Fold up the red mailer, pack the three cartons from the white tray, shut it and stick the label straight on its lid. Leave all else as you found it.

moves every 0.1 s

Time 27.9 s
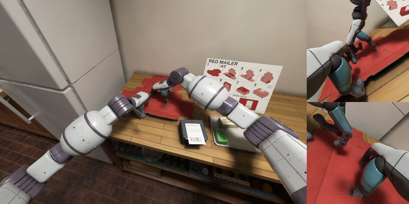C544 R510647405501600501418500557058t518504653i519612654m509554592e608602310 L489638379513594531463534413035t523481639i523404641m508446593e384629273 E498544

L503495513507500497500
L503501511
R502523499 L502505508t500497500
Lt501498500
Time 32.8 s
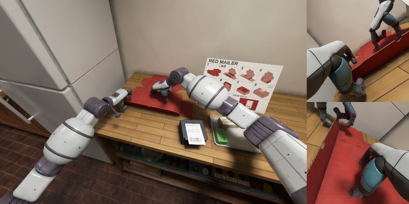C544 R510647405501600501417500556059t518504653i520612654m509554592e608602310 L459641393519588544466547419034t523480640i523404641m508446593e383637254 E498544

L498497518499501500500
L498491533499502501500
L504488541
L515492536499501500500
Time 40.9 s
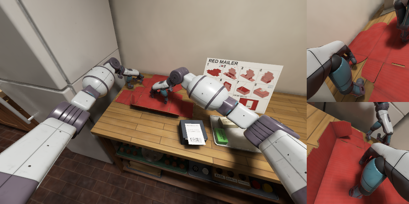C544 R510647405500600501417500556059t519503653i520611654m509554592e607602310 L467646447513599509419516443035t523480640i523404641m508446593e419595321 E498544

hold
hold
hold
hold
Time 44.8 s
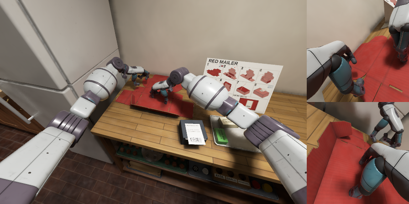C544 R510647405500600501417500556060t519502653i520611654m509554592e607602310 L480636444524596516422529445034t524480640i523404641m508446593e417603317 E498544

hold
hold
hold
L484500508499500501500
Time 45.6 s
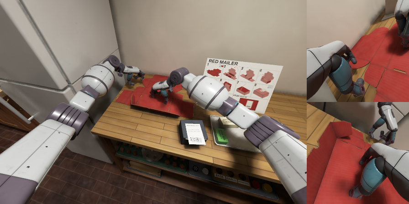C544 R510647405500600501417500556060t519502653i520611654m509554592e608602310 L469641448515598510420518443034t523480640i523404641m508446593e418596321 E498544

L496530505497500505500
L499518503
hold
L499504502
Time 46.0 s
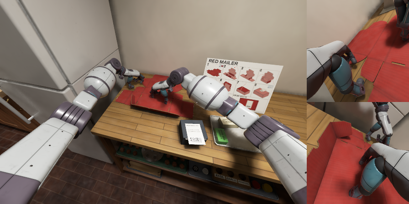C544 R510647405500600501417500556060t519502653i520611654m509554592e608602310 L468647448513599509419515443034t523480640i523404641m508446593e421595322 E498544

hold
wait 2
L501504503
L505507502
L509510501
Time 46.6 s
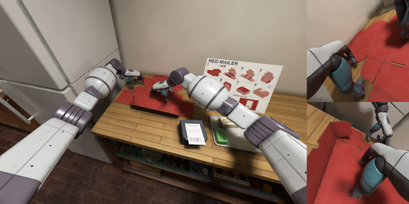C544 R510647405500600501417500556060t519502653i520611654m509554592e608602310 L469648448512599509419515443034t523480640i523404641m508446593e421596322 E498544

L507510500
L503508502
L500507502t500500499
hold
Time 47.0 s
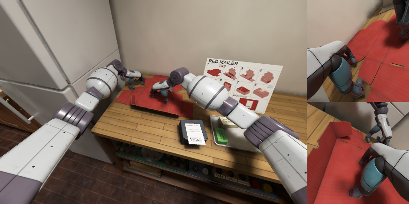C544 R510647405500600501417500556060t519502653i520611654m509554592e608602310 L471649448512599509419515443034t522480639i523404641m508446593e422597322 E498544

hold
L500505503t501501501
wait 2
L504505501t501501501
L507506500
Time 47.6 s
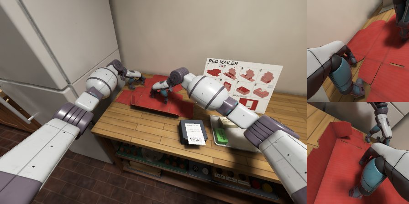C544 R510647405500600501417500556060t519502653i520611654m509554592e608602310 L471649448512599509419515443035t522480639i523404641m508446593e422597322 E498544

L510506499
L511506499t503500501
L510507500t505499501
L508507501t507498500
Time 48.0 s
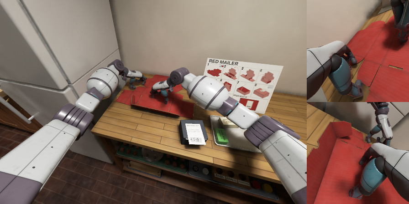C544 R510647405500600501417500556060t519501653i520610654m509554592e608602310 L473648447511599509419515443037t517482641i523404641m508446593e422597321 E498544

Lt509497500
Lt510497499
Lt512496498
hold
L506506502t513496498
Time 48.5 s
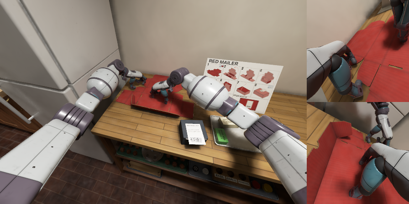C544 R510647405500600501417500556060t519501653i520610654m509554592e608602310 L473649447511599509418514444036t517482641i523404641m508446593e423597321 E498544

L506504502500499498500t514496498
L507501501500499497500t514496498
L508497500501499496500
L509494500501499496500t513495497
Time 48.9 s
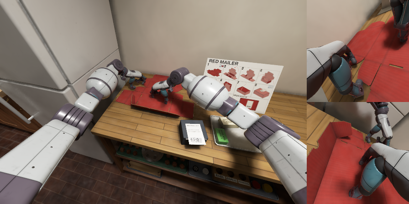C544 R510647405500600501417500556061t519501653i520610654m509554592e608602309 L472648447513599510418516445036t520481641i523404641m508446593e422598321 E498544

R502520499 L511492499501499496500
L512491499t513495497
L513491498501498496500
R501520499 L511490499502498496500t505499499
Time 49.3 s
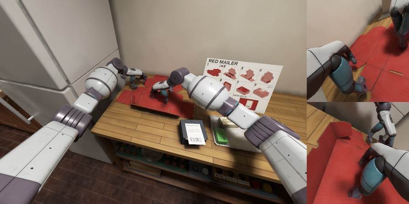C544 R510647405500600501417499556061t520501653i520610654m509554592e608602309 L475643446517598512419520445031t532477638i523404641m508446593e420599320 E498544

L506490500502498496500t494503501
L508490499502499496500t492503502
L512494497501500497500t493502501
L515494497502500497500
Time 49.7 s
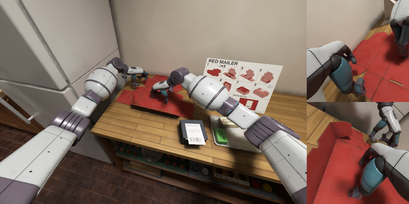C544 R510647405500600501417499556061t520501653i520609654m509554592e608602309 L478638445521597515421525444034t526480639i523404641m508446593e418602317 E498544

L513495499502500497500
hold
hold
L499504502
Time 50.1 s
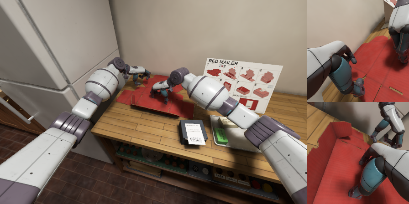C544 R510647405500600501417499556061t520500653i520609654m509554592e608602309 L482636444523596517422529445034t523480639i523404641m508446593e418604316 E498544

hold
L497503503
L483499508498501500500
L469499512497501502500
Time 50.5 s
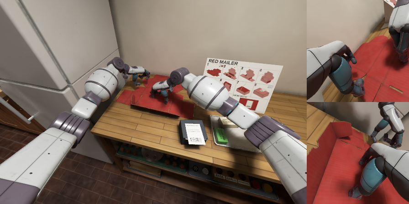C544 R510647405500600501417499556061t520501653i520609654m509554592e608602309 L480636444523596516421529445034t523480639i523404641m508446593e418603317 E498544

L467512514495500506500
L477531512493500509500
L489537508494500508500
L495530506
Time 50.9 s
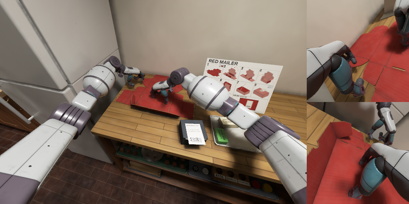C544 R510647405500600501417499556061t520500653i520609654m509554592e608602309 L470643448515598509419518444034t523480639i523404641m508446593e421596322 E498544

L499519503499499502500
hold
hold
hold
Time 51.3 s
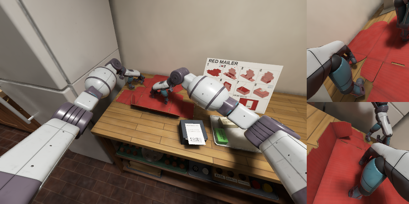C544 R510647405500600501417499556061t520500653i520609654m509554592e608602309 L469647448513599509419516443034t523480639i523404641m508446593e422596322 E498544

hold
hold
L501504501499507500500
L503504500499513500500
L506503499500516500500
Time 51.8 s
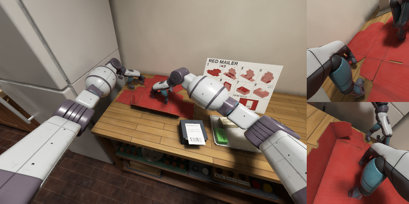C544 R510647405500600501417499556061t520500653i520609654m509554592e608602309 L470647447514599507415516450034t523480639i523404641m508446593e425593324 E498544

L507505498500515500500
L504504499499510500500
hold
hold
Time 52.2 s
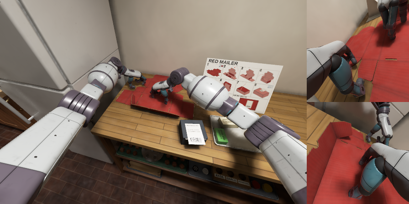C544 R510647405500600501417499556061t520500653i520609654m509554592e608602309 L471647446515599505408516463034t523480639i523404641m508446593e430586328 E498544

hold
L501504503
L503507502
L503509502
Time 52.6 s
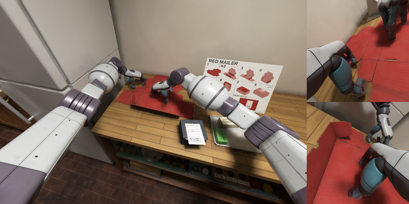C544 R510647405500600501417499556061t520500653i520609654m509554592e608602309 L472648446515599505409516463034t523480639i523404641m508446593e431586328 E498544

L501509502
L500507502t499500501
hold
Lt499501501
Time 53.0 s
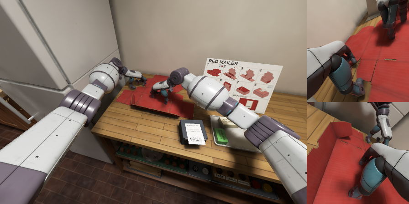C544 R510647405500600501418499557061t520501653i520609654m509554592e608602310 L472649446515599505408516463034t522479639i523404641m508446593e432586328 E498544

L499506503500500500500
hold
Lt501502501
Lt500502501
L500506502
L503506501
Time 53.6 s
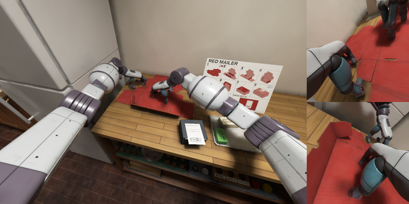C544 R510647405500600501418499557061t520501653i520609654m509554592e608602310 L472649446514599505408515463034t523480639i523404641m508446593e431586328 E498544

L506507500
L508507500
L509507500t502501501
hold
